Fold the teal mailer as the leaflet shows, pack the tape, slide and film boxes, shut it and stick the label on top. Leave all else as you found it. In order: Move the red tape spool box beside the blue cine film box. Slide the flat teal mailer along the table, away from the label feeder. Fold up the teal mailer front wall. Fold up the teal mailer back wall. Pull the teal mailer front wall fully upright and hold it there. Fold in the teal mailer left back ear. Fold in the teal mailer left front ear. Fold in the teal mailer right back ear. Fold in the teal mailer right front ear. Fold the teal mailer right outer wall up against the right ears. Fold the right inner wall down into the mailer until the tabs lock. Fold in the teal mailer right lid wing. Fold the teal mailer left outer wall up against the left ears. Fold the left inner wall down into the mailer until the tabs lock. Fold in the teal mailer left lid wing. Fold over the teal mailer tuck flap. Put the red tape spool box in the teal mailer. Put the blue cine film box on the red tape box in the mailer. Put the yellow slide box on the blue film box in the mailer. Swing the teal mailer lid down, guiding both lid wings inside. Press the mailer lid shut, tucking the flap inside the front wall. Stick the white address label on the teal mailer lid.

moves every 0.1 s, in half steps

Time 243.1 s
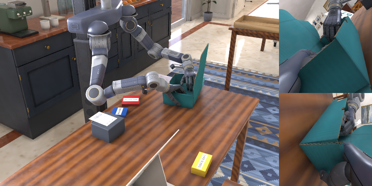C529 R548709595555580477541499591006t515538622i521558624m504559624r487564620l472560609e438687579 L568714640505583444506556583000t560407584i523442616m506437622r488444617l469444603e522691750

Rt501518493i499489496r500499500l500498500 L502522499504498498500
Rt501519492i499488495m501495498
Rt502521491m501494498r500499500
R499512498t502522491i500487495r500499500l501498500
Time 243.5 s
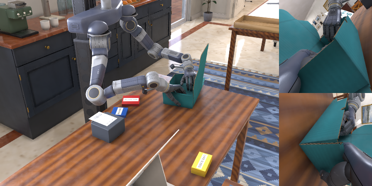C529 R548709595555580476541499591004t515538622i521557624m505558623r487563620l472559609e438687578 L568714640506583444506555583000t560407584i523442616m506436622r488444617l469444603e522691750

R497522499t502523490m500493498r500498500
R497532499t502524489i499486494m500493497
R497542497501498497500t504527487r500498500l500498499
R497548497t505528486i498486494r500498500
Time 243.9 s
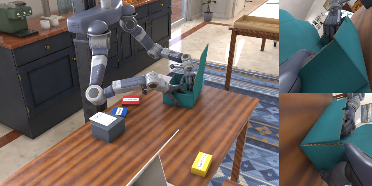C529 R548710595555580476542498591004t514538622i522556624m504558624r487561620l472559609e438687579 L568714641506583444506555583000t560407584i523442616m506435623r488444617l469444603e522691750

hold
R498546496
Rr500498500
hold
Rt505523490i500488496m500495499
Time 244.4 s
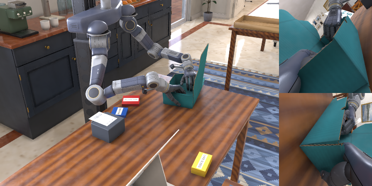C529 R548710595554581476542498591004t513539622i520557624m504558624r487560621l471559609e438687579 L568714641506583444506556583000t560407584i523442616m506435623r488444617l469444603e522691750

R498548496t505520492i500490497m500496499l501499500
Rt504517494i500491497
Rt504515494i500492497m500497499
Rt504514495i500493497
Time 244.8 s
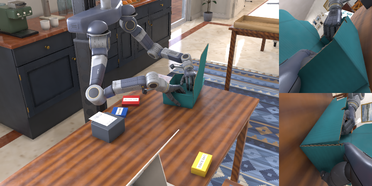C529 R547710595554581476542498591004t513538623i520556624m504558624r487559621l472559609e438687579 L568714641506583444506556583000t560407584i523442616m506435623r488444617l469444603e522691750

Rt504513495i500494498
Rt504513496m500498499
Rt504513496i500495498
Rt504512496
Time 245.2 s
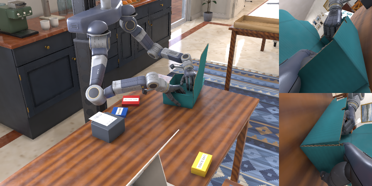C529 R548710595554581477542498591005t512537623i520556624m504558624r487559621l472559609e438687579 L568714641506583444506556583000t560407584i523442616m506435623r488444617l469444603e522691750

hold
Ri501496499
hold
Rt504513496
R498538495t505523491i500490497m501495499r500498500l501498500
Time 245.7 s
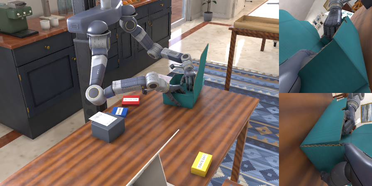C529 R548710595555580477542498591005t513537623i520556624m504558624r487559621l472559609e438687579 L568714641506583444506556583000t560407584i523442616m506435623r488444617l469444603e522691750

R498528495t506529486i500486494m501493497r501497499
R498518495t506529486
R498508495t506530486i500485494m500493497l501497499
R498506495
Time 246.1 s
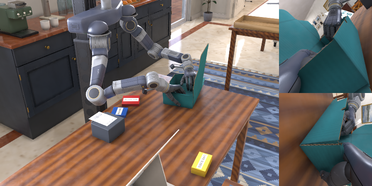C529 R548710595555580476541499591004t514538623i522556624m504557624r488558621l473558609e438687579 L568714641506583444506556583000t560407584i523442616m506436622r488444617l469444603e522691750

R498506496
hold
hold
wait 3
R497518497t503527487i497486494
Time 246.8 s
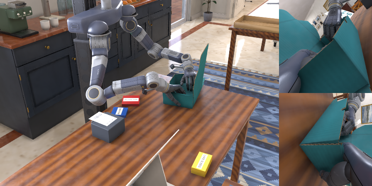C529 R548709595556580476541499591004t515538623i523556625m504558625r488558621l473558609e438687579 L568714641506583444506555583000t560407584i523442616m506436622r488444617l469444603e522691750

R497528497t502523490i497488495m500494497r500498500l499498500e490506507
R498538495t502521492i498489496m500495498r500499500
R498546495t504519492i500491496m500496498
R498548495t504517493r500498499l501497499
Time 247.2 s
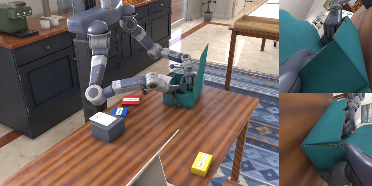C529 R548710595555580476542498591004t513537623i520556624m504557624r488559621l472558610e437687579 L568714641506583444506556583000t560407584i523442616m506435623r488444617l469444603e522691750

Rt504517494i500493497
Rt504516495m500497499r500499500
hold
Rt504515495i501494498
hold
R499544494
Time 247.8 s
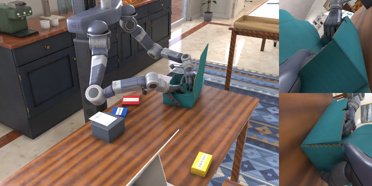C529 R548710595555580477542498591005t513537623i520556624m504557624r488558621l472558609e438687579 L568714641506583444506556583000t560407584i523442616m506435623r488444617l469444603e522691750

R499530494 L504526494
R498518495 L504532494
R499516494 L505532496
hold
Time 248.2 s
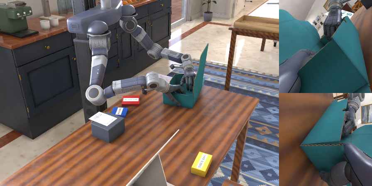C529 R548710595555580477541499591005t513537623i521556624m504557625r488558621l472558609e438687579 L568714641506583444506556583000t560407584i523442616m506435622r488444617l469444603e522691750

R498516495
hold
R501504497500500500500
hold
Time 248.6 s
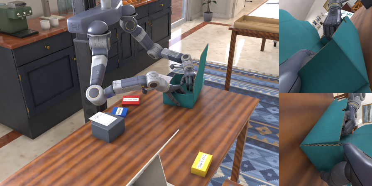C529 R548710595554581476541500591005t514537623i521556624m504558625r488559621l472558609e438686578 L568714641506583444506556583000t560407584i523442616m506436622r488444617l469444603e522691750

hold
hold
R502504499500500500500
hold
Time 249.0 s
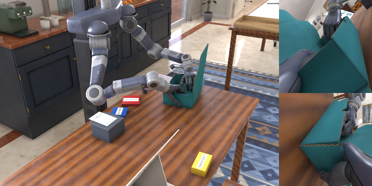C529 R548710595554581476541500591005t514537623i521556624m504558625r488559621l472557609e438686578 L568714640506583444506556583000t560407584i523442616m506436622r488444617l469444603e522691750

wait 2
Rt502513496r500498499l500498500
Rt501506498i500497499m500499499r500499500l500499500
Rt500499500i500501500m500501500r500501500l500500499
Rt500499500i500502500m500502500r500502500l500502500
Rt500498500i500503500m500503500r500503500l500503500
Rt500497500i500504500m500504500r500504500l500503500
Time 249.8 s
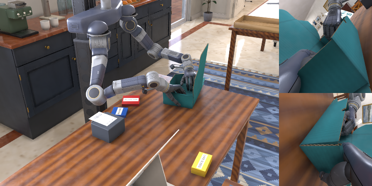C529 R548710595554580476541499591010t514535624i521559625m504560625r488560621l473560610e438686578 L568714640506583444506556583000t560407584i523442616m506436622r488444617l469444603e522691749

Rt500491500i500509500m500508500r500509500l500510500
Rt501483501i500517501m500514501r500512500l500517500
Rt501477501i500523501m500520501r500516501l500523500
Rt501474500i500525500m500524500r500521501l498524498
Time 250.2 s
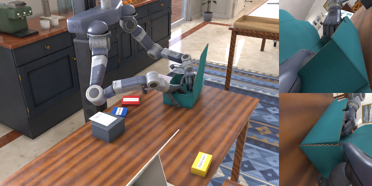C529 R548710595554580476541499591043t514518625i521577626m504576626r488574622l472578610e438687578 L568714640506583444506556583000t560407584i523442616m506436622r488444617l469444603e522691749

Rt501477500i500532497m500527499r500527500l500522494
Rt501481499i500522498m500523500r500524500l500516493
Rt500486498i500508499r500516499l501510495
Ri500501500l500506497
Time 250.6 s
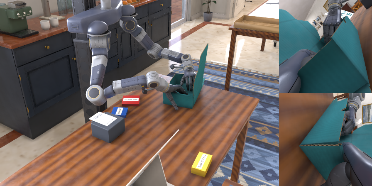C529 R548710595554580476541499591096t515491624i521607624m503605626r488605623l473600605e438687579 L568714640506583444506556583000t560407584i523442616m506436622r488444617l469444603e522691749

Rt500497499i500499500l499504498
hold
hold
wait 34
R501504497
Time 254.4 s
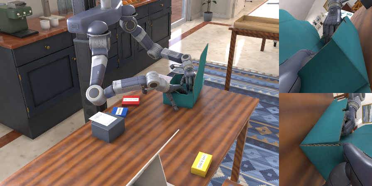C529 R548710595554580476541499591096t515488623i521605624m503606626r488607622l472604602e438687578 L568714640506583444506556583000t560407584i523442616m506436622r488444617l469444603e522691749

R498502496500498496500
R494486496502498495500
R487460499
R483438501
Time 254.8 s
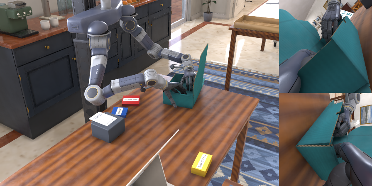C529 R545703595556579477540498591096t515488623i521605624m503606626r488607622l472604602e437686578 L568714640506583444506556583000t560407584i523442616m506436622r488444617l469444603e522691749

R482432504
R483440486514510496500
R487456457534524493500e472504506
R490474434550534490500e469522523
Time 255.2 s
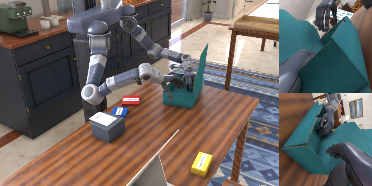C529 R542691589557581484550481584096t515488623i521605624m503607626r488607622l472604602e434684577 L568714640506582444506556583000t560407584i523442616m506436622r488444617l469444603e522691749

R496488423558540487500e473534537
R499496419560544486500
R497500420560544488500
R499500419560544488500
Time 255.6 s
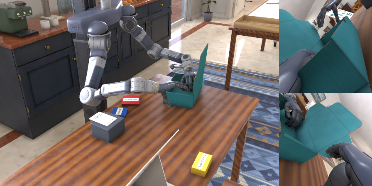C529 R541689573562578502569444547096t515488623i521605624m503607626r488607622l472604602e429692586 L568714640506582444506556583000t560407584i523442616m506436622r488444617l469444603e522692750

R503500420560542488500
R531496433548534489500e515502500
R573490454530522493500e539480465
R590488486513512499500
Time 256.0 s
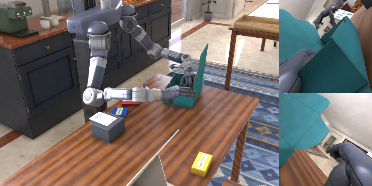C529 R551687560568572511571431511096t515488623i521605624m503607626r488607622l472604602e433693586 L568714640506582444506556583000t560407584i523442616m506436622r488444617l469444603e522692749

R581492523502504499500
R545494546
R505498550
R471500542
